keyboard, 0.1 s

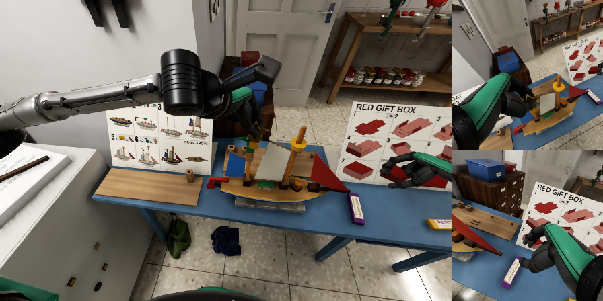R 464 450 312, -41 90 11, 11 -7 99, 30, tips 15 24 124, 24 69 125, 7 69 125, -10 41 66, -22 40 59. L 62 277 323, 43 90 1, -21 11 -97, 1, tips 15 -38 124, 24 -53 125, 7 -53 125, -10 -42 56, -22 -42 51. Base. Head 12 45. Camera 632, 0 73 68, 100 1 0

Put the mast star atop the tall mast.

L> d21 r12 w2 q1 x1
